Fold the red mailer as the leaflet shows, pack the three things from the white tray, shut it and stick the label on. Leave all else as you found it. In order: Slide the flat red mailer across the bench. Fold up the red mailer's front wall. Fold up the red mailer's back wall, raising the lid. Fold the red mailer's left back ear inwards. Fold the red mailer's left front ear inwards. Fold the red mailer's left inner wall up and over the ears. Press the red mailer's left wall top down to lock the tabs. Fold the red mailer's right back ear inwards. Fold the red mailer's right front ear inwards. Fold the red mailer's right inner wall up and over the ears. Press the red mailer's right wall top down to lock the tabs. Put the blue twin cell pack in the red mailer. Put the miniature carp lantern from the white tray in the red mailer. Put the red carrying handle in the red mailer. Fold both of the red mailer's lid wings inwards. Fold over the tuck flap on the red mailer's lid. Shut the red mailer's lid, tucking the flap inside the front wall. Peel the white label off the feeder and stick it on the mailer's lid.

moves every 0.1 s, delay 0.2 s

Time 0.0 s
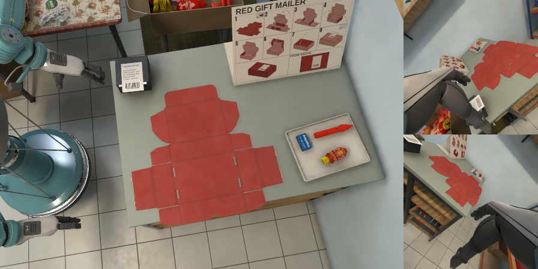C573 R390752257500600500599500514096t515488623i521606624m504606625e316735211 L411714352500600500401500486096t515512623i521394624m504394625e366679419

hold
B500498501
B500494504
B499488508
B499481512
B499475516
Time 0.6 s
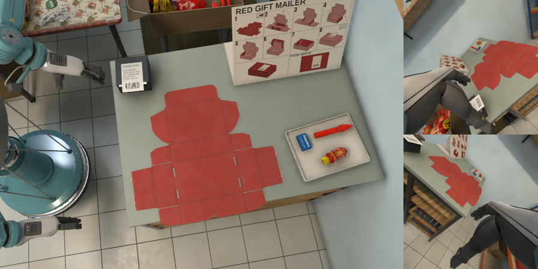C573 R391752256500600500599500515096t515488623i521606624m504606625e316735211 L411714352500600500401500485096t515512623i521394624m504394625e366679418

B499469520
B499464523
B498459527
B498454530
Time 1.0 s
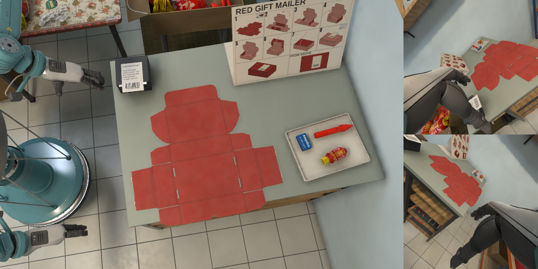C573 R396752250500600500598500520096t515488623i521606624m504606625e324735201 L411714347500600500402500480096t515512623i521394624m504394625e363679411

B499450533
B499446535
B499442537
B499438540
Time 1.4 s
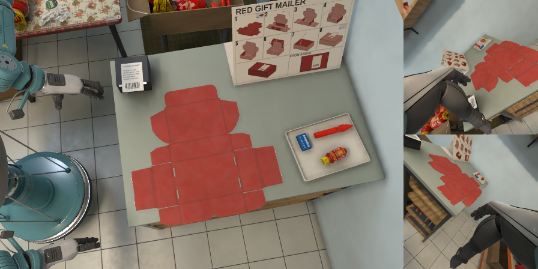C573 R407752240500600500596500530096t515488623i521606624m504606625e338735185 L412714337500600500404500470096t515512623i521394624m504394625e358679398

B499436542
B498434543
B498432544
B499430545
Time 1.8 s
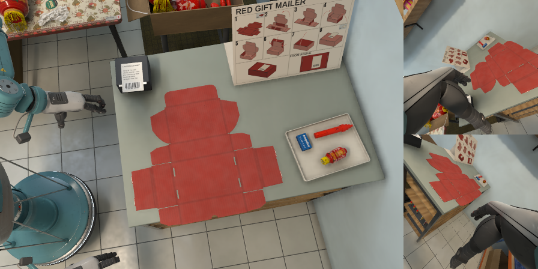C573 R422752228500600500591500541096t515488623i521606624m504606625e361735166 L415714326500600500409500458096t515512623i521394624m504394625e354679379

B499429546
B499429546
B499430546
B499431545
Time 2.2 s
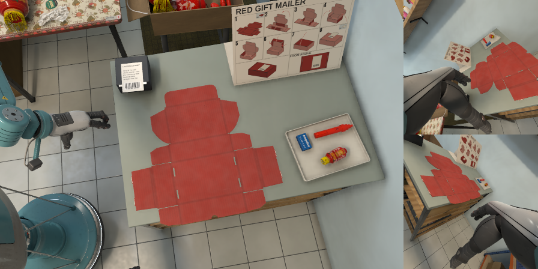C573 R441752217500600500584500554096t515488623i521606624m504606625e388735147 L419714313500600500416500446096t515512623i521394624m504394625e351679357

B499432544
B499434543
B499437541
B499440539
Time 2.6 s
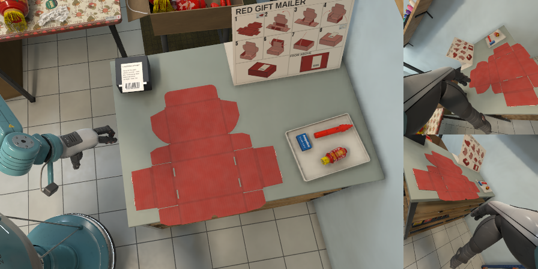C573 R461752209500600500576500565096t515488623i521606624m504606625e419735133 L426714301500600500424500435096t515512623i521394624m504394625e352679335

B499443537
B498447535
B498451532
B499455529
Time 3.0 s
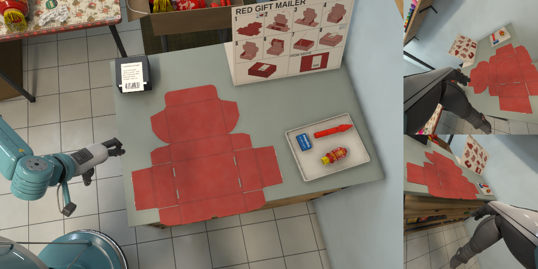C573 R478752205500600500567500574096t515488623i521606624m504606625e447735124 L433714292500600500433500426096t515512623i521394624m504394625e356679316

B499460526
B499466522
B499472518
B499478515
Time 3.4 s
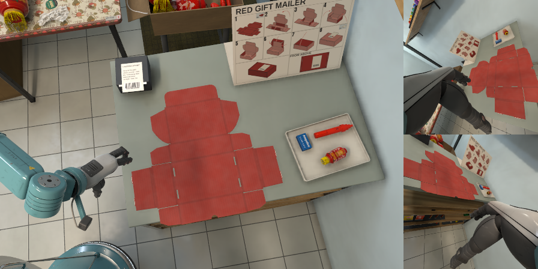C573 R492752203500600500560500580096t515488623i521606624m504606625e469735119 L439714286500600500440500420096t515512623i521394624m504394625e360679303

B499483511
B499489507
hold
B500497503
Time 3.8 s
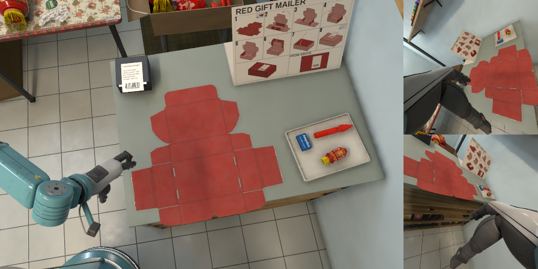C573 R498752203500600500557500582096t515488623i521606624m504606625e480735118 L442714283500600500443500418096t515512623i521394624m504394625e363679296

B502492506
B503484512
B504476517
B506470522
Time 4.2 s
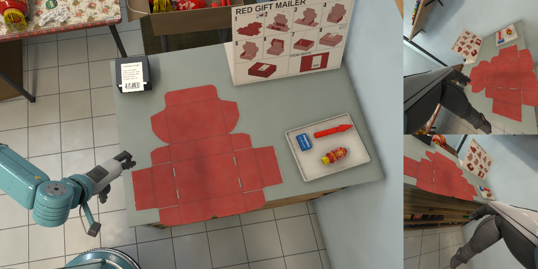C573 R500752204500600500556500583096t515488623i521606624m504606625e483735118 L442714283500600500444500417096t515512623i521394624m504394625e363679294

B507464527
B509458531
B510453535
B511449539
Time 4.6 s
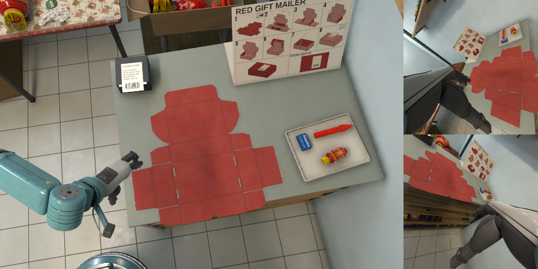C573 R511752208500600500549500587096t515488623i521606624m504606625e499735121 L448714283500600500451500413096t515512623i521394624m504394625e367679288

B512445542
B513441545
B514437548
B515435549
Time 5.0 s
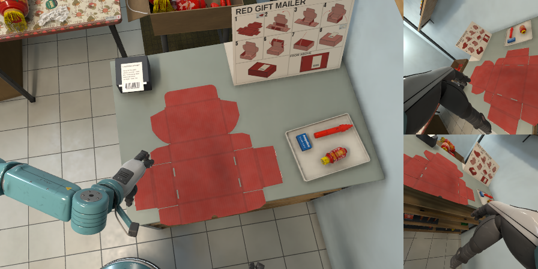C573 R529752217500600500538500593096t515488623i521606624m504606625e527735128 L457714283500600500462500407096t515512623i521394624m504394625e376679279

B515434550
B515433551
B515432552
B516433551
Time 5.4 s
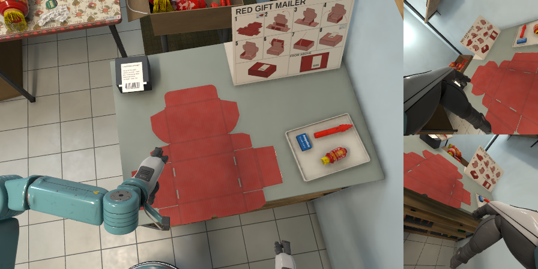C573 R550752231500600500523500597096t515488623i521606624m504606625e561735143 L468714285500600500477500403096t515512623i521394624m504394625e389679269

B515434550
B514436549
B514439547
B513442544
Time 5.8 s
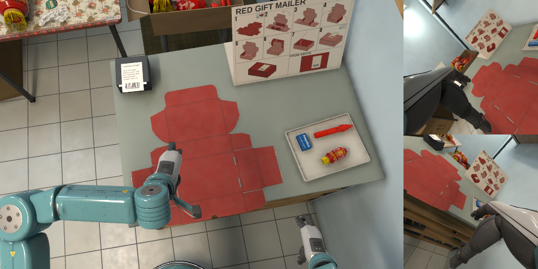C573 R569752248500600500507500600096t515488623i521606624m504606625e594735163 L479714289500600500493500400096t515512623i521394624m504394625e403679260

B512446541
B511450538
B509455534
B508461530
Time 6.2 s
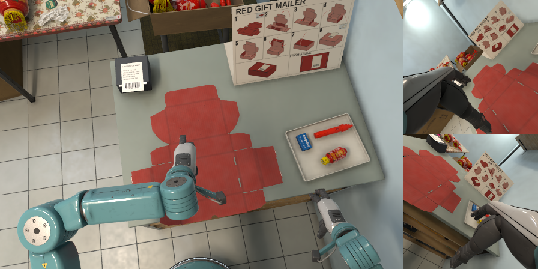C573 R582752266500600500494500600096t515488623i521606624m504606625e619735185 L488714293500600500506500400096t515512623i521394624m504394625e417679254

B507467525
B505473520
B504479515
B503486511
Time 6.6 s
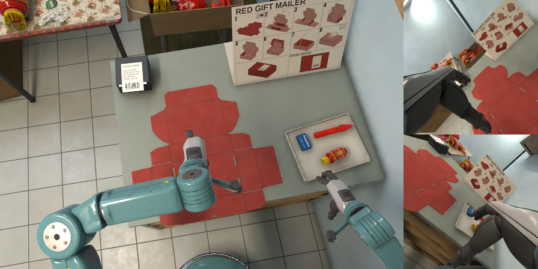C573 R589752278500600500485500599096t515488623i521606624m504606625e634735202 L493714297500600500515500401096t515512623i521394624m504394625e427679252

B501493505
hold
hold
hold
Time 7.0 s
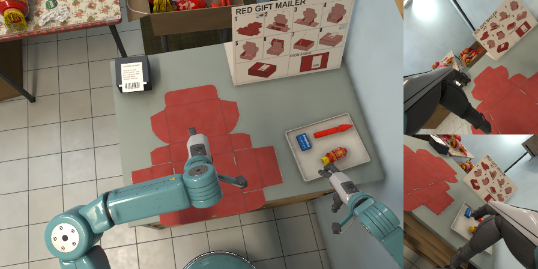C573 R592752282500600500482500598096t515488623i521606624m504606625e640735209 L495714298500600500518500402096t515512623i521394624m504394625e431679251

hold
R500499500 L500499500
R500493499e499497500 L500493499e502507502
R500485499e498490500 L500484499e506510503
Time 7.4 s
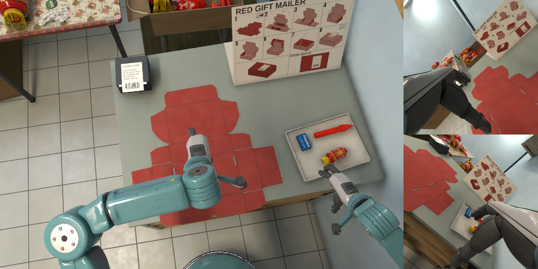C573 R591752281500600500482500598096t515488623i521606624m504606625e640735209 L495714298500600500518500402096t515512623i521394624m504394625e431679251

R500478500e499482500 L500478499e508506502
R500475500e500478501 L500476499e509501500
R500476500e501477501 L500477500e510500499
R500480501e500478499 L500480501e511501499
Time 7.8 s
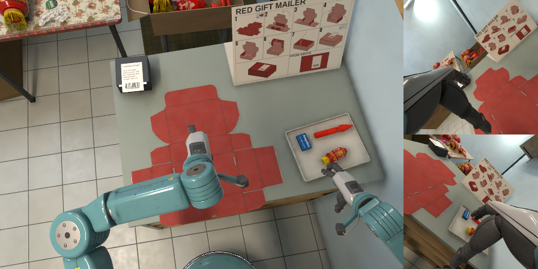C573 R591744281500600500482500598096t515488623i521606624m504606625e639731209 L495706298500600500518500402096t515512623i521394624m504394625e433681252

R500486501e499483498 L500487501e510505499
L500496501e508511500
Le505510501
hold
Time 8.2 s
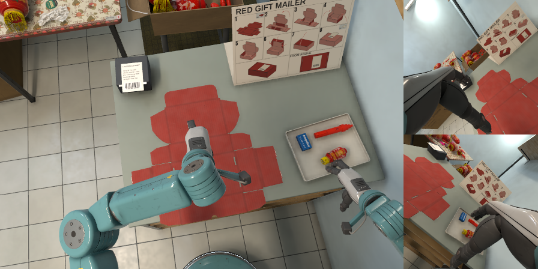C573 R591737281500600500482500598096t515488623i521606624m504606625e639722209 L495698298500600500518500402096t515512623i521394624m504394625e437682251

hold
hold
R488508513501497501500t500502501i500498501m500497500 L489516505501503500500t500498501i500502501m500503500e481502495
R475517526502493501500t500508501i500492501m500492500 L478534511503506500500t500492501i500508501m500508500e464506489
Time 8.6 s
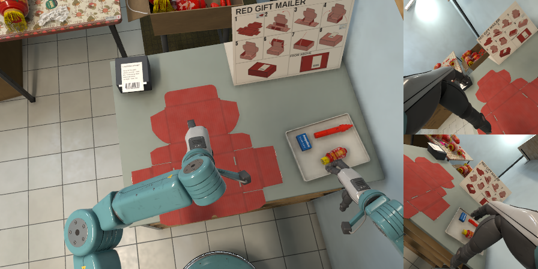C573 R591737281500600500482500598096t515488623i521606624m504606625e639722209 L495699298500600500518500402096t515512623i521394624m504394625e439684251

R470520532503492501500t500511501i500489501m500488500 L472542513503508499500t500489501i500511501m500512500e460514485
R471519531503493502500t500512500i500488500m500488500e485512527 L473541511502508499500t500488500i500512500m500512500
R471519531503493502500t500512500i500489500m500488500e478520526 L474541510502508499500t500488500i500511500m500512500
R471520532503492502500i500494500m500493500e475521524 L474541512503508499500i500506500m500507500e475531481
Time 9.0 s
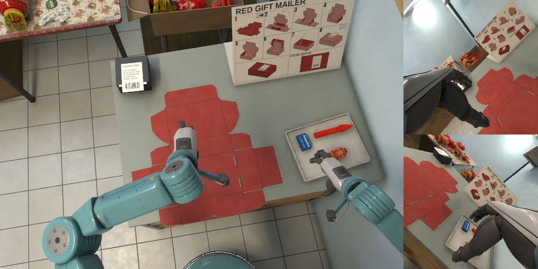C573 R582744292499600502473497596083t515498624i521595626m504596625e638720217 L486712302500600503509503400083t515502624i521405626m504404625e427687248

R470520531503492502500t500510500i500495500 L473541512503507499500t500490500i500505500
R470520531503492502500t500503500i500499500m500498500 L474541511503507499500t500497500i500501500m500502500
R470520531504492502500t500503500i500498500 L474540511503508499500t500497500i500502500
R471520531504492502500t501514499i500490500m500494500 L474541512503508499500t500486499i500510500m500506500
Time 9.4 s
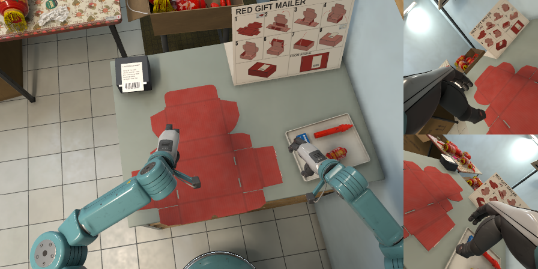C573 R569752306496600505463494593062t515510624i521586625m504587625e628729228 L475730308502600507497507400062t515490624i521414625m504413625e416700240

R470520531503492502500t500501500i500498500m500498500 L474541512503507499500t500499500i500502500m500502500
R470520532503492502500t500503500i500497500m500497500 L474540512504507500500t500497500i500503500m500503500
R471520531503492502500t499493500i500503500m500499500 L473540512504507500500t500507500i500497500m500501500e490511486
R471520530503493502500 L474541511503507499500
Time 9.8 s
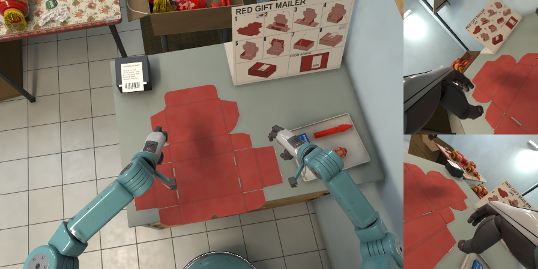C573 R556761319492599508452489587052t516516624i521581626m504583625e616734238 L464748313504599511486511402051t515484624i521419626m504417625e408708232

R472521529504493502500 L475540511503508499500
R475521526504493501500 L477540510503507499500
R482522518502495501500 L484535508502505499500m500499500
R489523510501498501500 L491531504
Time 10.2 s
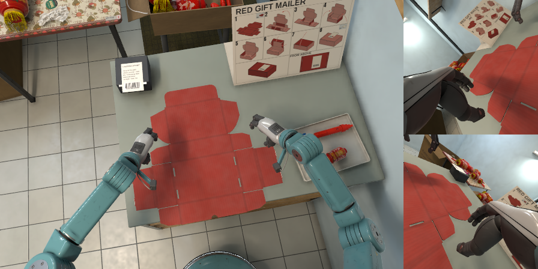C573 R544770332489599512443484581057t515511624i521583626m504582625e603736246 L453766318506599515475516405057t515489624i521417626m504418625e406713227

R496525504 L496528501
R499523500 L500526500501500500500
R499515499 L501515500
hold
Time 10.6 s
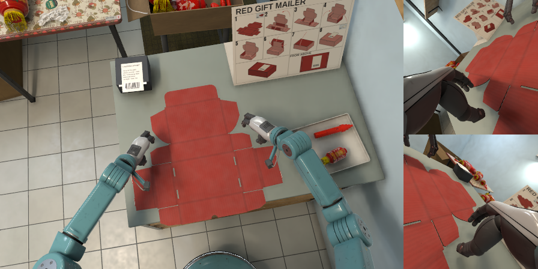C573 R541780336488599512441483579057t515511624i521583626m504582625e595737249 L449780320508598516472517406057t515489624i521417626m504417625e408718226

L500500500
hold
hold
Le503506498
L501499500e507515494
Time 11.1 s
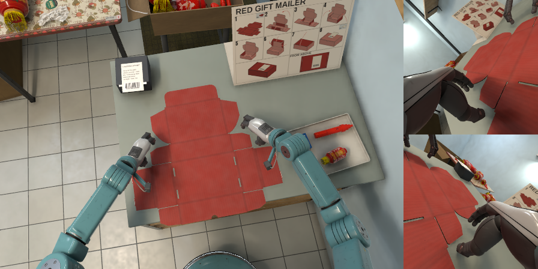C573 R540782336488598512441483579057t515511624i521583626m504582625e595738249 L449782320508598516472518406057t515489624i521417626m504417625e409720226

Le510521492
Le512522492
Le514521493
Le516521493
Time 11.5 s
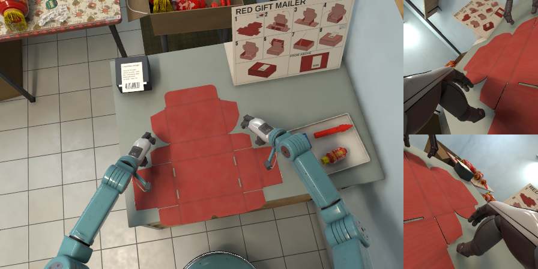C573 R540782336488598512441483579057t515511624i521583626m504582625e595738249 L449782320508598516472518406057t515489624i521417626m504417625e412725224

Le518520494
Le520519495
Le522518496
Le524517497
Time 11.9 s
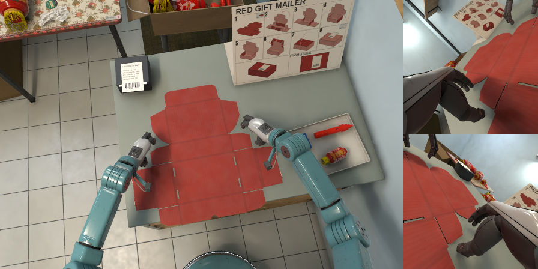C573 R540782336488598512441483579057t515511624i521583626m504582625e595738249 L449782320508598516472518406057t515489624i521417626m504417625e419734220

Le525515498
Le527514499
Le528512500
Le529509502
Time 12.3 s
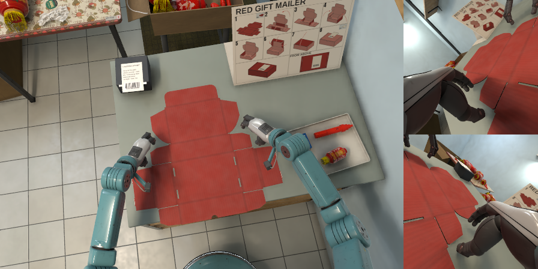C573 R540782336488598512441483579057t515511624i521583626m504582625e595738249 L449782320508598516471518406057t515489624i521417626m504417625e429742219

L500500500e523505502
L500501500e511502501
R500500500
hold
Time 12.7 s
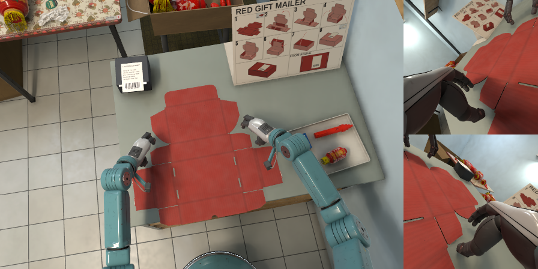C573 R540782336488598513441483579057t515511624i521583626m504582625e595738249 L449782320508598516471518406057t515489624i521417626m504417625e440746219

hold
R500501500 L500500500
R500503500 L500502500
R500504500 L500505500e494499499
R500505500 L500506500e492499499
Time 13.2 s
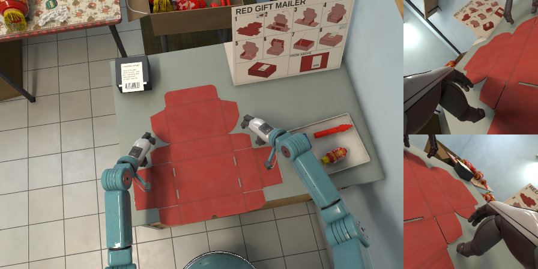C573 R540782336488598513441483579057t515511624i521583626m504582625e595738249 L449782320508598516472518406057t515489624i521417626m504417625e441746219

R499505499 L500505500e493499499
R499505499 L501505500e494499499
R500504500 L500505499e495499499
R500500500 L500500500e501500500
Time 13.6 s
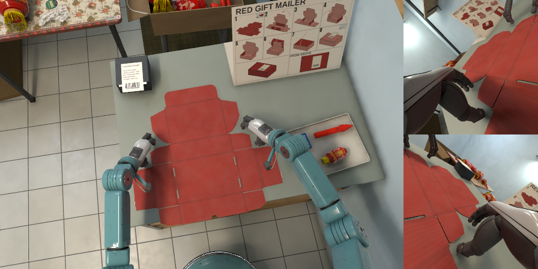C573 R540784336488598512441483579057t515511624i521583626m504582625e594738248 L449784320507598516472518406057t515489624i521417626m504417625e438745219

L500500500
hold
hold
hold
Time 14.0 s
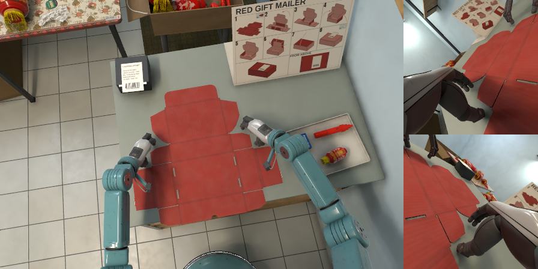C573 R540785336488598512441483579057t515511624i521583626m504582625e594738248 L449785320508598516472518406057t515489624i521417626m504417625e438745219

hold
R496500493 L506500496e497501497
R491501486500499500500 L510501492499500500500e493503493
R486501479500498500500 L502501484499501501500e489505487
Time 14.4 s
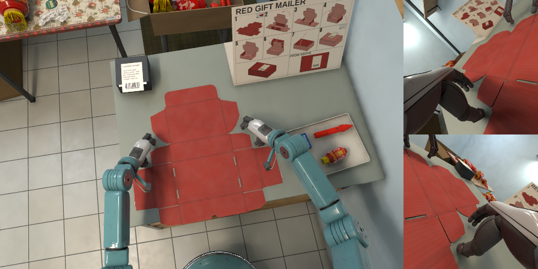C573 R540785336488598512441483579057t515511624i521583626m504582625e594738248 L450785320508598516472518406057t515489624i521417626m504417625e438745219

R482501475500497500500 L491500478500503500500
R480501473500497500500 L484500474500504500500
R479501472499496500500t503499501 L481501473500504500500t499501501
R479501472499496500500 L481501473500503500500
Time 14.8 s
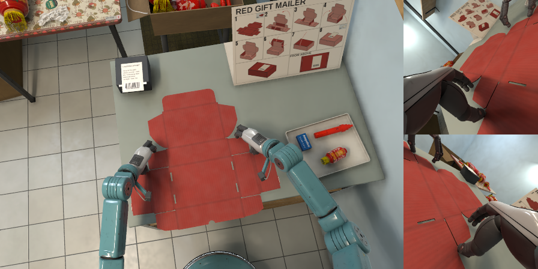C573 R534785327488598512438483577057t513511624i521583626m504582625e595741244 L449785312507599515469517406057t515489624i521417626m504417625e433747213

R480501473500497500500 L481500473500503500500
R480501473500497501500t503499500 L481501473499504499500t500501500
R481502475500497501500 L482501474499504499500
R485502479500497500500 L485501479500503500500
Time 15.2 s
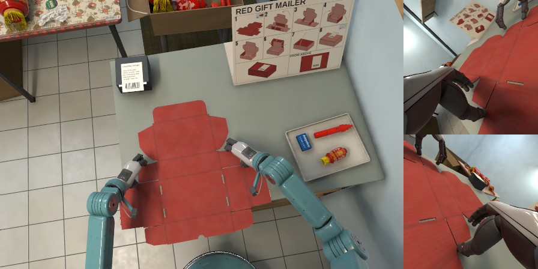C573 R525784315487599511434483573057t514511625i521583626m504582625e595745239 L441784300508599515464517408056t515488625i521417626m504417625e425749202

R489501484 L489501485500502500500t500502499
R494501492500499500500 L493501492
hold
L500500500t500502500
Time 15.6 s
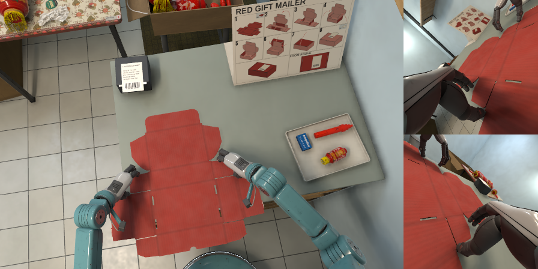C573 R519785307487598511432483571057t516511624i521583626m504582625e594748235 L435785292509599515461517410056t515488624i521417626m504417625e419748193

hold
R500499500 L501498499
R501489499498501502500 L503485495502501499500
R501479498497503505500 L505472489505502497500
R495482495495506509500t499500500 L512478475509503495500t500499500e499504467
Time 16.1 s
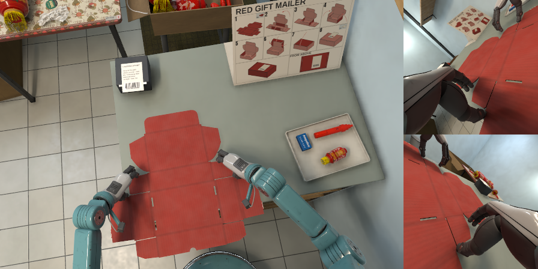C573 R519784306487599511431483571057t516510624i521583626m504582625e593748235 L435784291509599515460517410058t515490624i521417626m504417625e419748193

R489493490492507511500 L520491462513504493500e506508449
R486499487491508512500 L523498455515505491500e508505440
R486500487491509513500 L523498455515506490500e508499440
R486501487491509513500 L522499455515506491500e510494443
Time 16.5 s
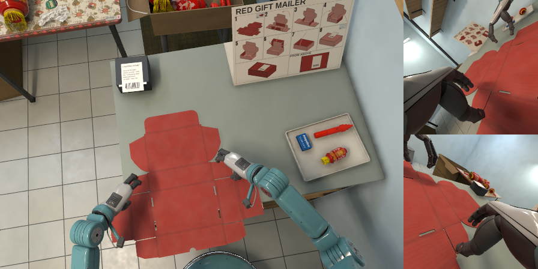C573 R516778304476597504439481577058t516510624i521583626m504582625e593749233 L440776281517595527458531415058t515490624i521417626m504417625e418750179

R486501487491508513500 L522499455515505491500e513491446
R485501487491508513500 L523499456515505491500e521491450
R485501487491508513500 L523500456515505491500e532494455
R485501487491509512500 L522500456515505490500e543496460
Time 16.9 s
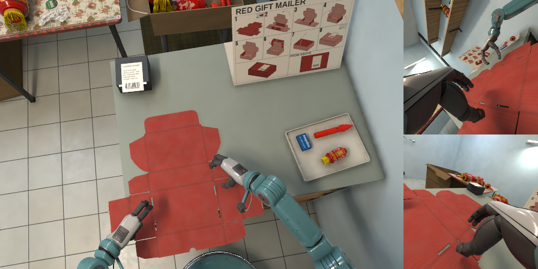C573 R509778298457590496453482587058t516510624i521583626m504582625e589753226 L451774262532584545458555428057t515489624i521417626m504417625e422748154

R486502487491509512500e492506483 L522500456515505490500e547495467
R486502487491508513500e498503486 L523501458515505491500e543493474
R486504487492508513500e500503488 L523504461515505491500e527491480
R487507489493507510500e500503490 L523514472511503493500e511494489
